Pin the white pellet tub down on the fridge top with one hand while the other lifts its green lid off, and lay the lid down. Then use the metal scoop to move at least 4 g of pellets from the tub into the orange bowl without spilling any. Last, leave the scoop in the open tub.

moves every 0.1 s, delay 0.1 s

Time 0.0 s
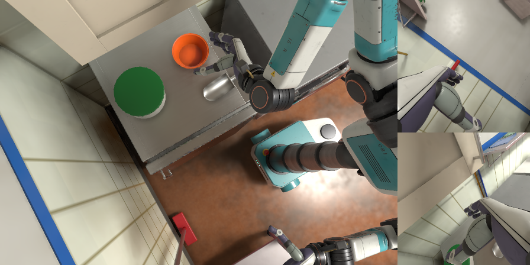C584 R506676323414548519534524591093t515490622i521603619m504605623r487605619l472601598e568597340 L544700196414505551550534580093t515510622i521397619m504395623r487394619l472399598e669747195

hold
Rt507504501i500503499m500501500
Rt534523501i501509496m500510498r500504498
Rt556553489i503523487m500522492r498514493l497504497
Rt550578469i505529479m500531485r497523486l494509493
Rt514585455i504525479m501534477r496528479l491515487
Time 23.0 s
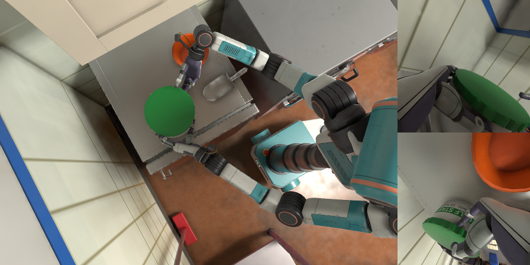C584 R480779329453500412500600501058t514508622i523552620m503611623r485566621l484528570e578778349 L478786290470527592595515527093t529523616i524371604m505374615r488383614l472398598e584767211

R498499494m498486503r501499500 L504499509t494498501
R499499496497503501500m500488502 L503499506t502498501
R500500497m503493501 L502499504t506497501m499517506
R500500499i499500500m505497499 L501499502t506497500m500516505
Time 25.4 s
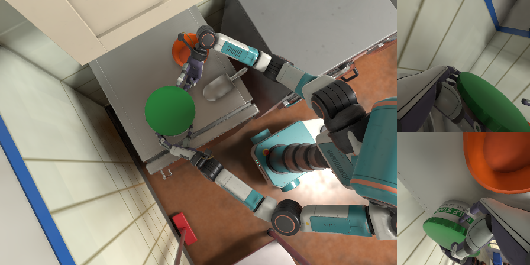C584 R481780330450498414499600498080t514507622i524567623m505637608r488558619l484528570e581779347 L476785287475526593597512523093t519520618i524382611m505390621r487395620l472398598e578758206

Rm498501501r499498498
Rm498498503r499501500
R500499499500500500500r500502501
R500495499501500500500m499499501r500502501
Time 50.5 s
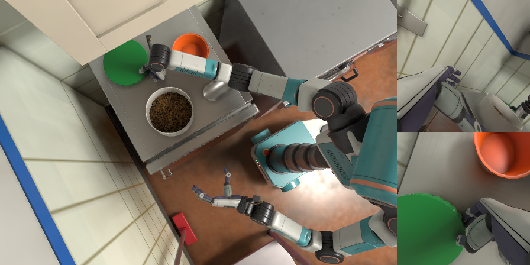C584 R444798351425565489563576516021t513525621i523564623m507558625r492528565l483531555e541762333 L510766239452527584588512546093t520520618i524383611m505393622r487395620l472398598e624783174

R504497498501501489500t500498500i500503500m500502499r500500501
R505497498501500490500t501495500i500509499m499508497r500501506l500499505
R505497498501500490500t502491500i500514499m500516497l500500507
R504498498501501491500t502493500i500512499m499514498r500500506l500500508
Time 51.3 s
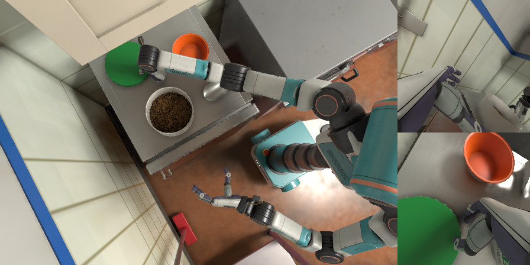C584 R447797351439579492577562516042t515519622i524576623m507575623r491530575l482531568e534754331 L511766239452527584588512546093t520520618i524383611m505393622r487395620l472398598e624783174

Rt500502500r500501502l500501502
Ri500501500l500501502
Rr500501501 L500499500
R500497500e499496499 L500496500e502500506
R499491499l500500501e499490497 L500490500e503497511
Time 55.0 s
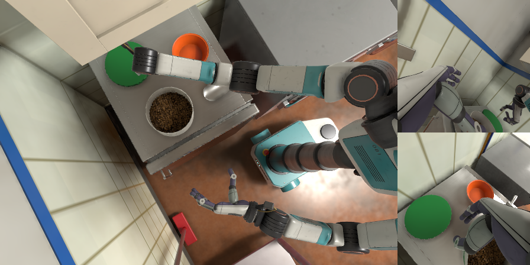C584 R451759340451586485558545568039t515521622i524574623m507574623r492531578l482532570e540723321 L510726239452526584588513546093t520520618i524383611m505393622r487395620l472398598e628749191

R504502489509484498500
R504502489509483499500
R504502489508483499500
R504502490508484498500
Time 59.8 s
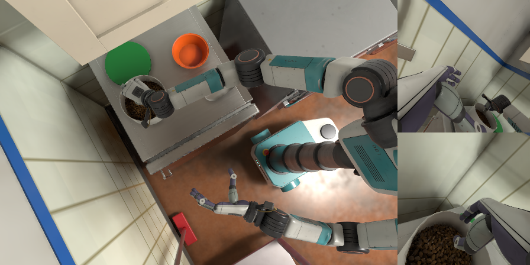C584 R437772319478597513419474552039t515521622i524574623m506575623r492531578l482532570e545724331 L510726239452526584588513546093t520520618i524383611m505393622r487395620l472398598e628749191

R508468498
R506477498
R503488499
hold
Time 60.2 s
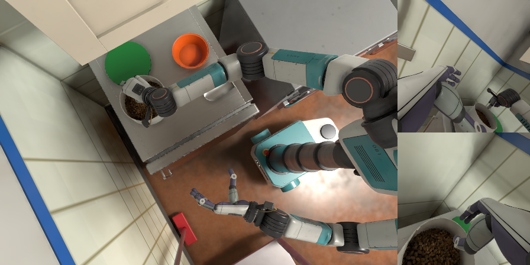C584 R439761318478597513419474552038t515521622i524574623m506575623r492531578l482532570e545722335 L510726239452526584588513546093t520520618i524383611m505393622r487395620l472398598e628749191

hold
R510500503499500501500t500501500i500499500m500498499
R522501506499501502500t500503500i500498500m500497499
R534502510498503502500t501512497i499494499m500493498r500499497l501500498e524502529
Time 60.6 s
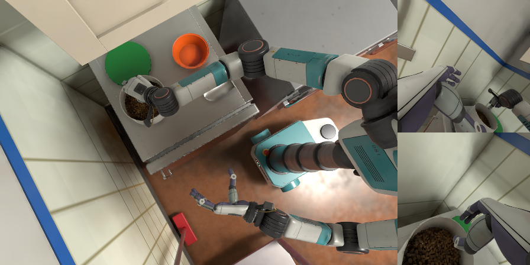C584 R444762319477596513419474553036t515522622i524573623m506573623r492531578l482532570e549723340 L510726239452526584588512546093t520520618i524383611m505393622r487395620l472398598e628749191

R542504512497503503500t500501500i500499500m500499500r500500499l501500500
R547504513496503504500i500501500m500502501
R550504514496504504500m500503501r500500501
R550504514496504504500
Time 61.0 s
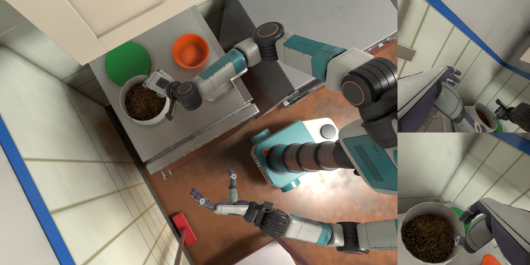C584 R463763325472596509423472558033t515524622i524572623m506572623r492531578l482532570e564724355 L510726239452526584588513546093t520520618i524383611m505393622r487395620l472398598e628749191

R550505514496504503500e538494529
R551505514496504503500e540493526
R551504514497504504500e543495522
R551504514497504504500e546496518
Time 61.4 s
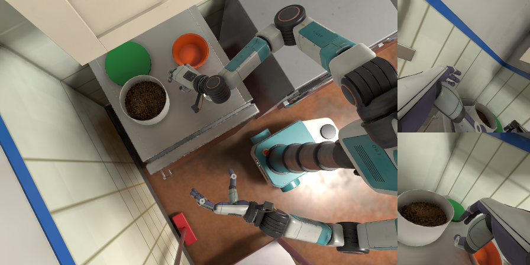C584 R485765330467594505428472564034t515523622i524572623m506573623r492531578l482532570e582721366 L510726239452526584588513546093t520520618i524383611m505393622r487395620l472398598e628749191

R550505514496505504500e549497514
R550505514496505504500e551496510
R550505514497504503500e554495507
R550505513497504503500e555493504
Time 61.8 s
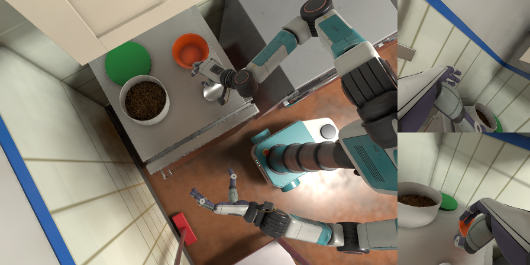C584 R507767336462593501434472570034t515523622i524572623m506573623r492531578l482532570e604719371 L510726239452526584588513546093t520520618i524383611m505393622r487395620l472398598e628749191

R551505513496504504500e557489502
R550505513496504504500e558486499
R550504514497504504500e564490488
R548504513497504504500e572497472
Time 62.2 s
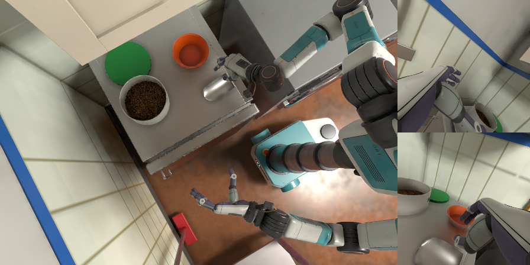C584 R528769342457590498440472575034t515523622i524572623m506573623r492531578l482532570e630714370 L510726239452526584588513546093t520520618i524383611m505393622r487395620l472398598e628749191

R544504511497503504500e572501459
R534503508497502503500e556499462
R524503506498502502500e535496475
R512502504e516496489
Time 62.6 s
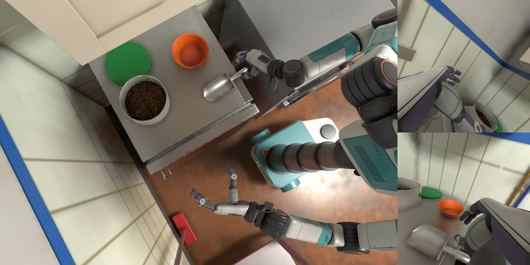C584 R543771345453588496444473578034t515523622i524572623m506573623r492531578l482532570e655713356 L510726239452526584588513546093t520520618i524383611m505393622r487395620l472398598e628749191

hold
R500500500
R500500500
R500501500
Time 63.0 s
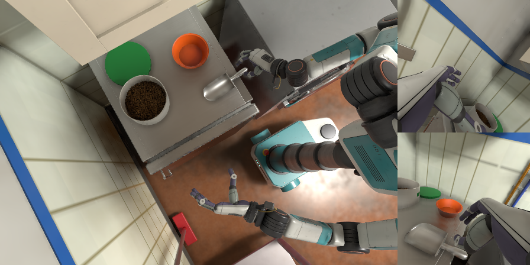C584 R544771346452588497444473579034t515523622i524572623m506573623r492531578l482532570e656713355 L510726239452526584588513546093t520520618i524383611m505393622r487395620l472398598e628749191

R500508500
R498516500
R496521500
R496523499e494514494 L500500499
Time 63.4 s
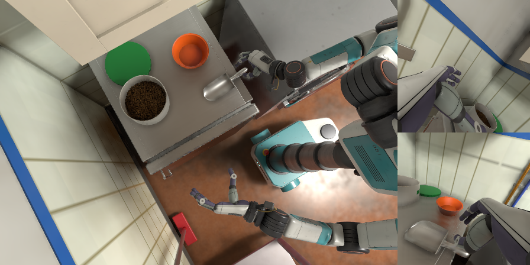C584 R543777346452588497444473579034t515523622i524572623m506573623r492531578l482532570e655717352 L510726239452526584588513546093t520520618i524383611m505393622r487395620l472398598e628749191

R497523499e493513494
R497523499e494513493
R497523500500501500500e494514491
R497523500e494514491
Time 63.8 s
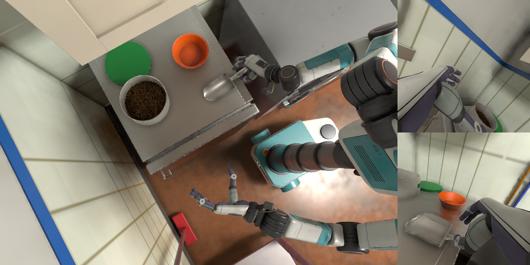C584 R542787346452588497445473579034t515523622i524572623m506573623r492531578l482532570e652723349 L510726239452526584588513546093t520520618i524383611m505393622r487395620l472398598e628749191

R497519500e494511494
R497515500e491506501
R497511500e490502506
R497509500e491501507
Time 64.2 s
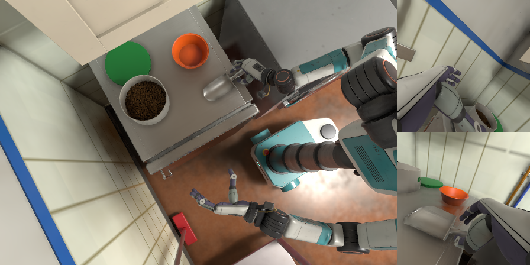C584 R540794346452588497445473579034t515523622i524572623m506573623r492531578l482532570e649726349 L510726239452526584588513546093t520520618i524383611m505393622r487395620l472398598e628749191

R497508500e493503504
R497507499
hold
R500501500
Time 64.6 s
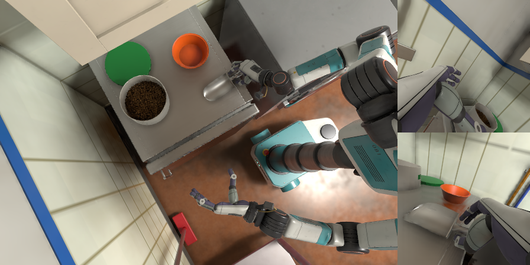C584 R539797345452588497445473579034t515523622i524572623m506573623r492531578l482532570e647727350 L510726239452526584588513546093t520520618i524383611m505393622r487395620l472398598e628749191

hold
hold
R500500500t500502500m500498500
R500501500t500505500i500496500m500495500
R500501500t500505500m500495500
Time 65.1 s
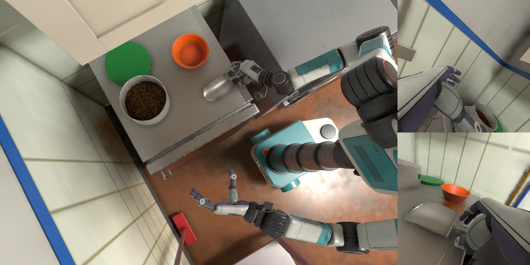C584 R539798345452588497445473579033t515524622i524572623m506571623r492531578l482532570e647727349 L510726239452526584588513546093t520520618i524383611m505393622r487395620l472398598e628749191

Rt500504500m500495500
Rt500504500i500496500m500495500
Rt500504500m500495500
Rt500504500i500496500m500495500
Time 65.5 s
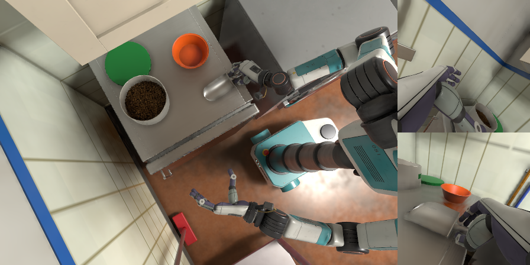C584 R539798345452588497445473579021t515529622i524567623m506565623r492531578l482532570e647727349 L510726239452526584588512546093t520520618i524383611m505393622r487395620l472398598e628749191

Rt500504500i500496500m500495500
Rt500504500i500496500m500495500 L500500500
R498499498t500499500i500496499m500499500 L499500499
R499499499i500496499
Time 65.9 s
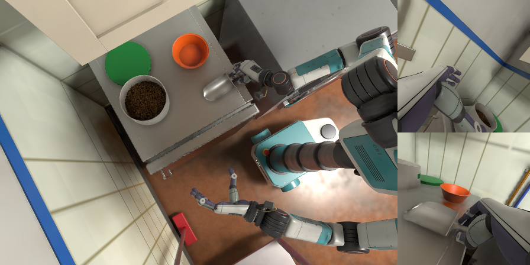C584 R539798345452588497445473579014t515532622i524562623m506560624r492531578l482532570e647728349 L511726239452526584588512546093t520520618i524383611m505393622r487395620l472398598e628749191

hold
Ri500499500
R501500501t500502500i500504501m500499500
Rt501512496i499499499m500494497r500500498l500500499
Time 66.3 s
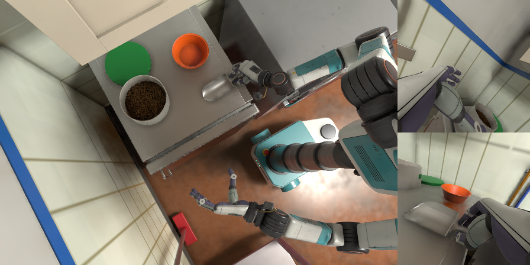C584 R538798345452588497445473579014t515531622i524560622m506560623r492531578l482532570e646728349 L510726239452526584588513546093t520520618i524383611m505393622r487395620l472398598e628749191

Rt502522492i498493498m499489495r500499496l501499497
Rt503526488i498489496m499486493r500499496l502499496
Rt503524489i499490497m499486493r500499496l502499496
Ri499489497m500485493r500499496l502499496
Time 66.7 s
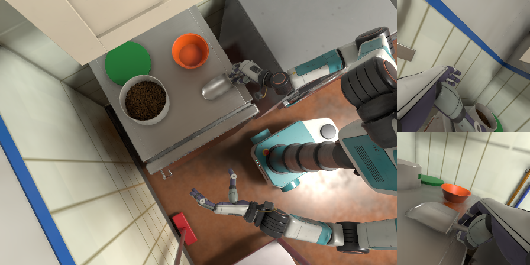C584 R539798345452588497445473579010t516535621i523560622m506559623r492530575l483531566e646728349 L510726239452526584588513546093t520520618i524383611m505393622r487395620l472398598e628749191

Rt502523490r500499496l501499496
Rr500499496l501499496
Rt500520492i499491498m498487494r500499496
Rt500516494i499494498m498489495r500499496l500500498
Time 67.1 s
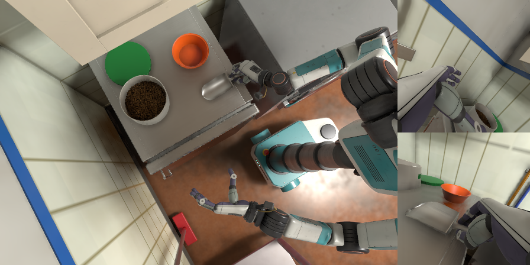C584 R539798345452588497445473579010t516535621i523560622m508559623r492529571l484530561e646728349 L510726239452526584588513546093t520520618i524383611m505393622r487395620l472398598e628749191

R502499501r500499496
Rr500499496l500501499
Rr500500496l500501499
hold
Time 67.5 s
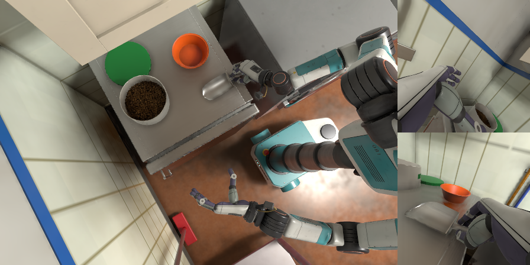C584 R539798346452588497445473579010t516534622i523560622m507559623r492528566l483530558e647727349 L510726239452526584588513546093t520520618i524383611m505393622r487395620l472398598e628749191

Rl500501499
R500498500
R500491500r499501497
R500481500
R499474500501500499500e500487513
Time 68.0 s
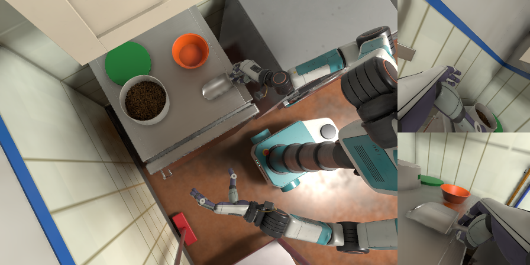C584 R539795346452588497445473579010t516534622i523559622m507559623r492529564l483531557e648726350 L510726239452526584588513546093t520520618i524383611m505393622r487395620l472398598e628749191

R495470500t500518493m499488495e495487516
R485469498503499497500t501521491i499494498m499487494
R475469496505497494500t502523489i499493497m499486493
R466471495506496492500t502524489i499492498m498485493e457502525
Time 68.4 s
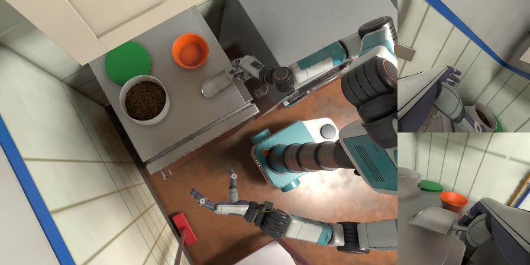C584 R535782345456590500443472577009t515534622i523558622m507559623r492529564l483531557e641722358 L511726239452526584588513546093t520520618i524383611m505393622r487395620l472398598e628749191

R460472494507496491500e447504523
R458472494508496491500e442504519 L500499500
R459471494508496491500e441502515
R463469494508496491500e444498512
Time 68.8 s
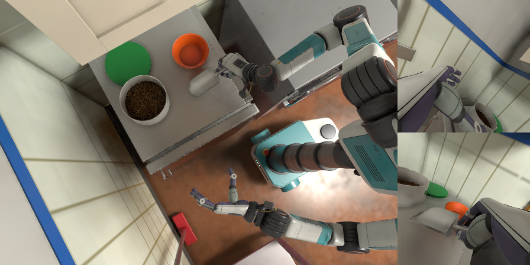C584 R518771343468594508435472571008t516535621i523558622m504558623r492529564l483531557e617724367 L510726239452526584588513546093t520520618i524383611m505393622r487395620l472398598e628749191

R466465495507496492500e447494509
R469462496506497493500e450490508
R470460496506497494500e451487506
R469461495506497493500e450484504
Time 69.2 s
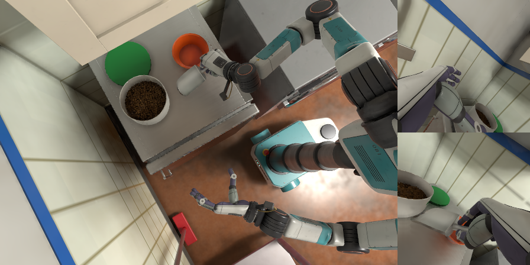C584 R504755341479596516428473564008t516535621i523558622m504558623r492529564l483531557e594720370 L510726239452526584588513546093t520520618i524383611m505393622r487395620l472398598e628749191

R466465494506496492500t500524489e447481501
R462471493507496491500e444476497
R459476493508496491500e444473493
R458481493508495491500e448469491
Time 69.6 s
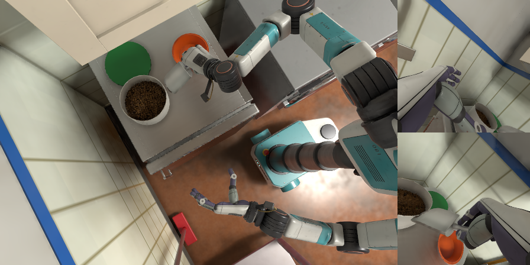C584 R489741339490596526422476557008t515535621i523558622m504558623r492529564l483531557e570710369 L510726239452526584588513546093t520520618i524383611m505393622r487395620l472398598e628749191

R460486494508495491500e455476486
R460490494508496492500e461491478
R459494493507496492500e464502471
R464496492506496492500e470504472
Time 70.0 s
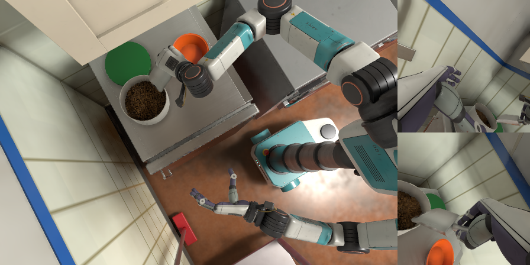C584 R471736337501592538415481550008t515535621i523558622m504558623r492529564l483531557e552704360 L511726239452526584588513546093t520520618i524383611m505393622r487395620l472398598e628749191

R473497493505496494500
R484498495503497497500
hold
hold
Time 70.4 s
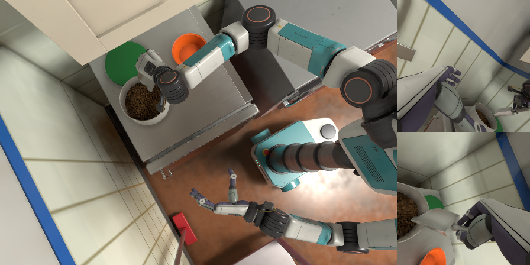C584 R461734336508589544412485545008t515535621i523558622m504558623r492529564l483531557e545705353 L510726239452526584588513546093t520520618i524383611m505393622r487395620l472398598e628749191

hold
hold
R501500500499494503500
R502500501499487505500
